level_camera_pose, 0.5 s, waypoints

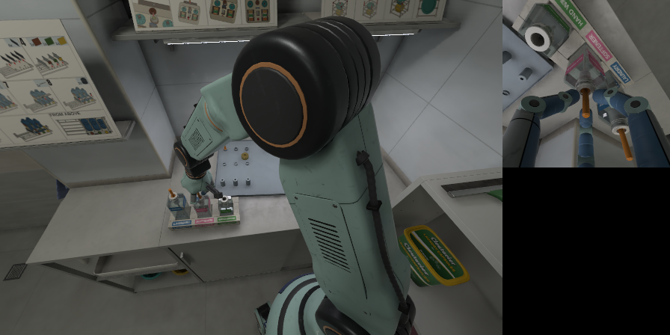R -189 569 364, -19 97 11, -90 -13 -41, 20, tips 0 -18 146, 16 9 147, -15 8 147. Base. Camera 1561, 0 76 65, 100 0 0
R453642341481597511410487459020t500500500i500500500m500500500 B500500500

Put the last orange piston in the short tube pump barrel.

R451631349482597513411489456026t500497500i503502500m498502500
